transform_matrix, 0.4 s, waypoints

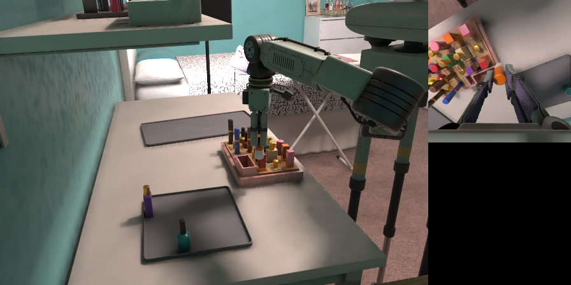R 516 -173 962, 1 1 -100, 69 72 1, 22. Base. Camera 1073 562 1344, -45 -80 -39, -86 50 -4
matrix: -0.722 0.691 0.011 0.516 0.691 0.722 0.005 -0.173 -0.005 0.012 -1.000 0.962; gripper: 0.022
base: 0.000 0.000 0.000

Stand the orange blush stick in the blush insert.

matrix: -0.799 0.602 0.001 0.408 0.602 0.799 -0.001 -0.275 -0.002 0.000 -1.000 0.984; gripper: 0.012
